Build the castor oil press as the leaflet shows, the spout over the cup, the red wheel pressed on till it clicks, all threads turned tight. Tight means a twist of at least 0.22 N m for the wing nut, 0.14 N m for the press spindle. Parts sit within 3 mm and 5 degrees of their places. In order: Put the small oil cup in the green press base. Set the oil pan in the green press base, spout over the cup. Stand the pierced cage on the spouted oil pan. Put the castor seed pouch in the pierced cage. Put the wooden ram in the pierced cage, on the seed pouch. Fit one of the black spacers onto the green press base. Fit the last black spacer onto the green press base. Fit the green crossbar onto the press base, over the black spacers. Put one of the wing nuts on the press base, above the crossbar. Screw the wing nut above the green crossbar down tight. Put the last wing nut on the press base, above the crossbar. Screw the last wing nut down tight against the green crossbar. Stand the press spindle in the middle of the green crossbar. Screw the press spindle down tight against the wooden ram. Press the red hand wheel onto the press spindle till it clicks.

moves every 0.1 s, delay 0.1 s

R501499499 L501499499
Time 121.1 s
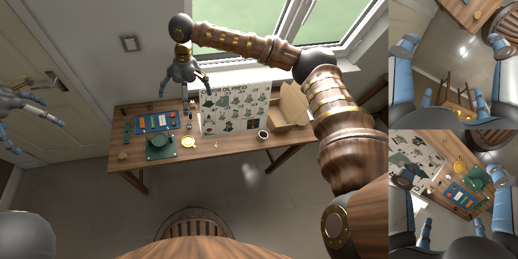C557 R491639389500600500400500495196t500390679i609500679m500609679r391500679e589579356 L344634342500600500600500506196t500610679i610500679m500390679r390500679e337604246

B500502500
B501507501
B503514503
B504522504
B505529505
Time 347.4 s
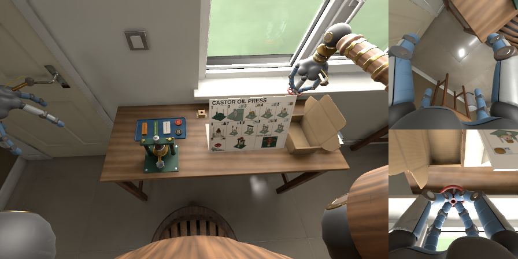C557 R632651415500600506426496567015t500483678i518500678m500518679r482500679e654579309 L343634342500600500600500506196t500610679i610500679m500390679r390500679e336604246

R463461485e502480502
R459465483e500486503
R456472482e498490505
R454477481e496491508
R451480481e495493509
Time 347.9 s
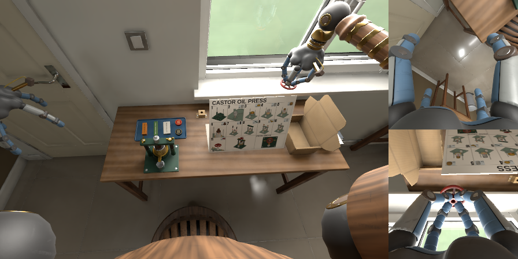C557 R610634406500600506426496567015t500483678i518500678m500518679r482500679e656571308 L343634342500600500600500506196t500610679i610500679m500390679r390500679e336604246

R450483481499500501500e493493512
R450487480e492495513
R449489479e490498515
R448491479e489499516
R449493479e486500519
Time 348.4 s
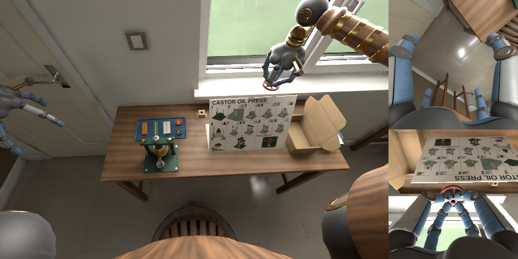C557 R582627395500600505426497567015t500483678i518500678m500518679r482500679e652568315 L343634342500600500600500506196t500610679i610500679m500390679r390500679e337604246

R449495479e483499522
R449497479e483499522
R449498479e481500523
R449498480499499501500e478500525
R450499480
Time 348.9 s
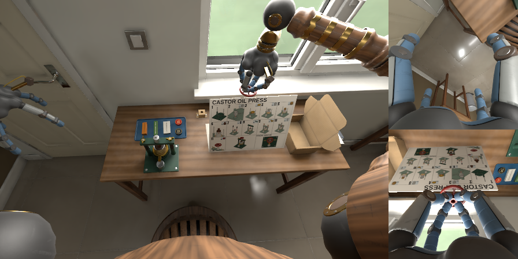C557 R554625384500600505425497567015t500483678i518500678m500518679r482500679e642566326 L343633342500600500600500505196t500610679i610500679m500390679r390500679e337604246

R450501479
R450501479e469503527
R450502479e467500527
R450502479e464501527
R450502479e462504526
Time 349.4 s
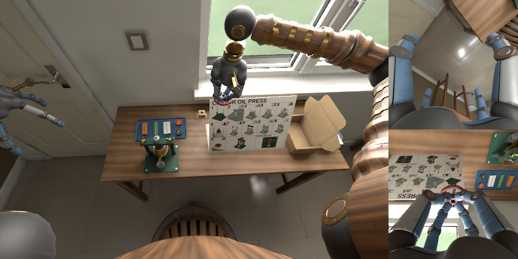C557 R526627373500600504425497567015t500483678i518500678m500518679r482500679e625567341 L343634342500600500600500506196t500610679i610500679m500390679r390500679e337604246

R450502479e460501525
R451504479e460501523
R451505479e456503522
R451504479e455504520
R451505479e452505518
